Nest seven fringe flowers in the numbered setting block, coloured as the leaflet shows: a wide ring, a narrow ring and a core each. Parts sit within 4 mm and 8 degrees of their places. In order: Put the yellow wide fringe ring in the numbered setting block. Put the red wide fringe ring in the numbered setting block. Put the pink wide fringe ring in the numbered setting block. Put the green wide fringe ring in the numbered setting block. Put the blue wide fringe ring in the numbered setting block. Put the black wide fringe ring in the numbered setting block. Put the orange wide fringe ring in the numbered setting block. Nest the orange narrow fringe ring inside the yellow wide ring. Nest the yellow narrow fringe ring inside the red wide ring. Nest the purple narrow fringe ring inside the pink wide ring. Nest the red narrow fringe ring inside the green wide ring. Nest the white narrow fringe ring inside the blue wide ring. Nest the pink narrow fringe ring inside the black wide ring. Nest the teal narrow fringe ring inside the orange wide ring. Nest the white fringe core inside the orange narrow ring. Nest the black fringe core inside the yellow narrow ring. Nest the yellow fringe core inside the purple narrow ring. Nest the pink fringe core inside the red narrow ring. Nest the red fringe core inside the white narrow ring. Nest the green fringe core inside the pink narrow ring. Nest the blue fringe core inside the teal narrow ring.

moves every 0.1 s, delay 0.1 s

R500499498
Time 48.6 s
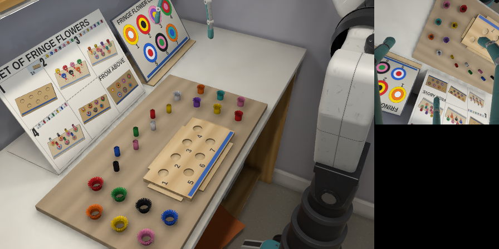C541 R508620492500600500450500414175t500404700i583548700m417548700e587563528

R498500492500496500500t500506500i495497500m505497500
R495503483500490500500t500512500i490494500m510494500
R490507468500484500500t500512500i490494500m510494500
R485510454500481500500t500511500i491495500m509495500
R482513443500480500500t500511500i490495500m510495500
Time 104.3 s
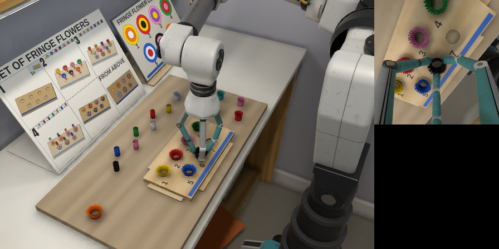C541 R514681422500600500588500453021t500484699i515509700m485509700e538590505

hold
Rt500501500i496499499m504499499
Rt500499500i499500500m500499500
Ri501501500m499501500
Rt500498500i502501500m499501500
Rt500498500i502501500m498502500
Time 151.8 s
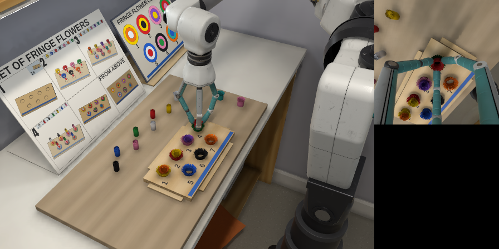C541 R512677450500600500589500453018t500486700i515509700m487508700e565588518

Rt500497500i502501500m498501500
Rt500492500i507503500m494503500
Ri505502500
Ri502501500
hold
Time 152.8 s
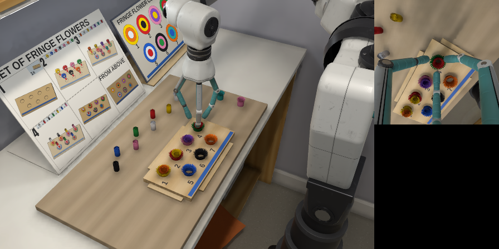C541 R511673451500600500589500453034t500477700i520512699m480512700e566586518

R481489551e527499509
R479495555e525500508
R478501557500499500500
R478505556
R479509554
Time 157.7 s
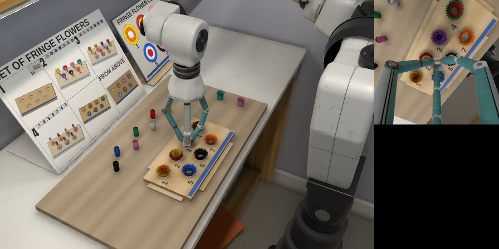C541 R505669420500600501589500454016t500487699i514508700m488507700e539581500

R504509469e482502482
R503506484i494497498
hold
hold
hold
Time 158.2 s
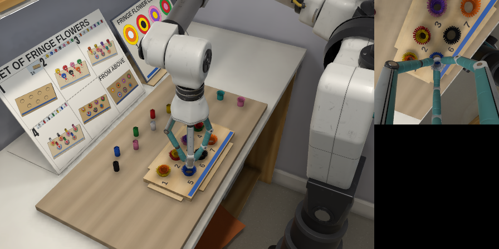C541 R506672408500600500589500454016t500487699i514508699m488507700e530582491

hold
R499503498
R498508498
R498511498
R499511499
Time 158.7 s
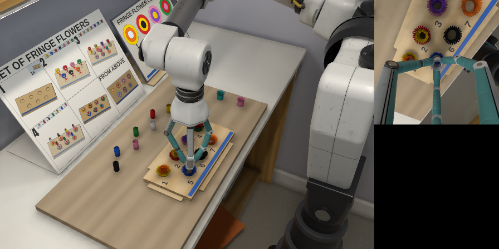C541 R506674408500600500589500454016t500487699i514508699m488507700e530583491

R500509499
R500507499
hold
hold
hold
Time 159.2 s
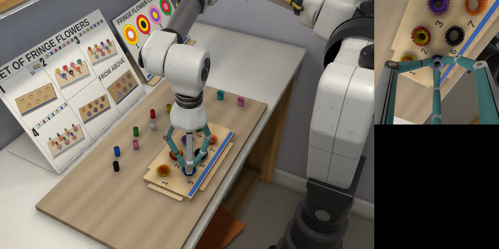C541 R506677408500600500589500454016t500487699i514508699m488507700e529585491

hold
Rt500502500i497499499m503499499
Rt500499500i500500501m500500501
Ri501500500m499500500
Rt500498500i501501500m499501500
Rt500498500i502501499m498501499
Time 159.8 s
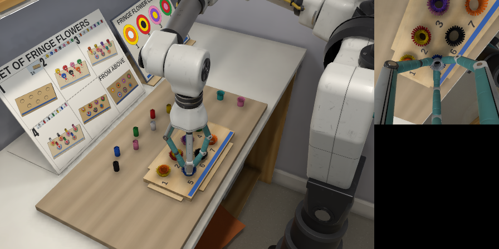C541 R506677408500600500589500454019t500486700i515509700m487508700e529585491

Rt500497500i503502500m498502500
Rt500492500i506504500m493504500
Ri504502500m494503500
Ri501501500
hold
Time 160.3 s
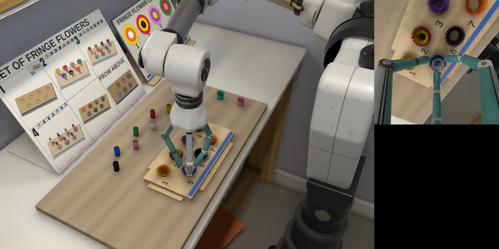C541 R506677408500600500589500454034t500477700i521512700m480512700e529585491

R502494500
R504485502
R510478513
R519477529
R527481545
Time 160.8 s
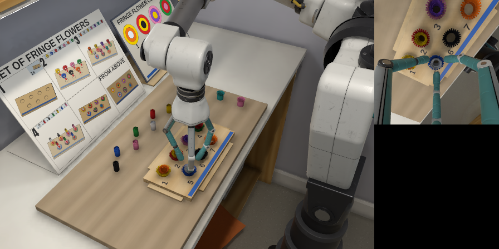C541 R507673410500600500589500454034t500477700i520512700m480512700e531583492

R532487555
R534492559
R535495560e572502546
R535498560e578504543
R536499560e582506537
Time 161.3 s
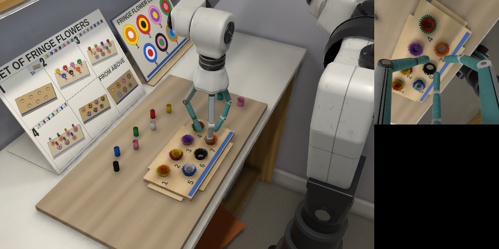C541 R520669433499600499589500454034t500477700i520512700m480512700e553581511

R536501559e585508531
R535503559e590510526
R535504559
R535505559
R535509558
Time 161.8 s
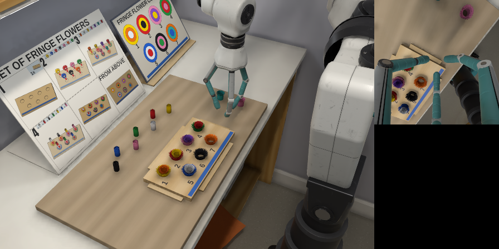C541 R534670458499600499589500454034t500477700i520512700m480512700e588584524

R534511558
R530513551
R524514539
R516512525
hold
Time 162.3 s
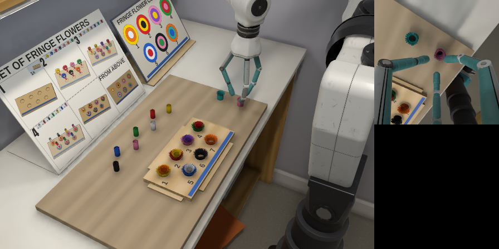C541 R546675480500600499589500454034t500477700i520512700m480512700e620592524

R503503504
hold
hold
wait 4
R499499498
hold
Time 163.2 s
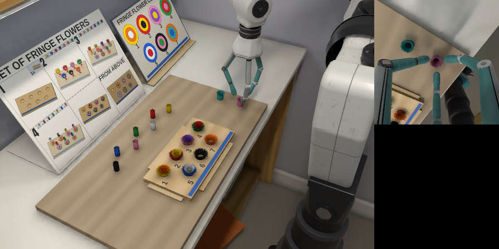C541 R547676482500600500589500454034t500477700i520512700m480512700e624593524

hold
hold
hold
R500504499
R500509498
R500512498
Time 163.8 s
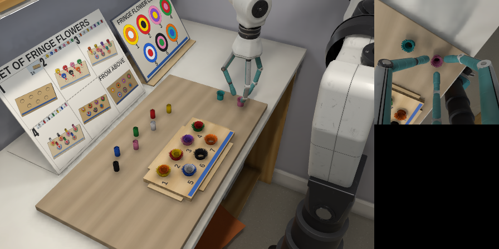C541 R546677482500600500589500454034t500477700i520512700m480512700e623593524

R500511498
R500507499
R500504499
hold
hold
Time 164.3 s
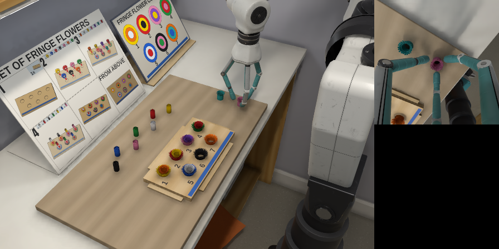C541 R546681482500600500589500454034t500477700i520512700m480512700e623594524

hold
Rt500503500i497498500m503498500
Rt500505500i496497500m505497500
Rt500505500i495497500m505497500
Rt500505500i495497500m505497500
Rt500505500i495497500m505497500
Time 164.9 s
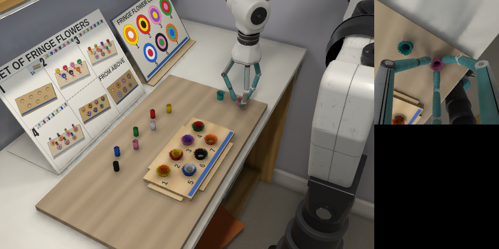C541 R546681482500600500589500454024t500481700i516509700m484509700e623594524

Rt500505500i495497500m505497500
Rt500502499i498499499m503498499
Rt500504498i494497497m506496497
R500497498
R498490494
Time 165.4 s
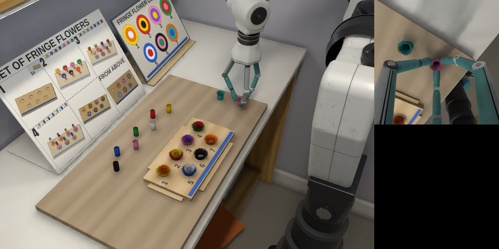C541 R546681482500600500589500454017t500485699i513507700m487507700e623594524

R495482489m506497498
R487476476e476490504
R480474463e458483506
R474477452
R471481446
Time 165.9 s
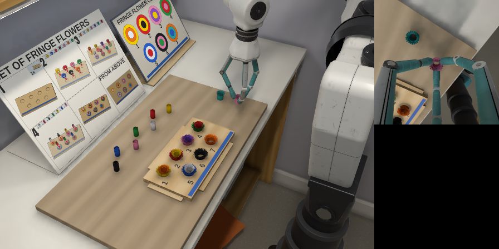C541 R543675476500600500589500454016t500485699i512507699m487507700e615591525

R470485443
R469489441
R468492440e421487486
R468494440e423487480
R468496441e426488475
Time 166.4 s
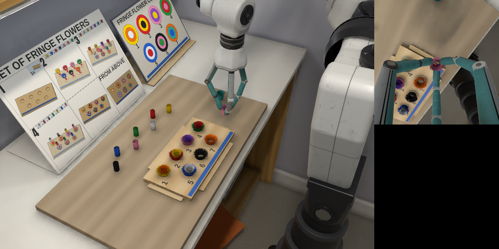C541 R531669454500600500589500454016t500485699i512507699m487507700e583584523

R468498441
R470503441
R471505445
R476508455
R483509467
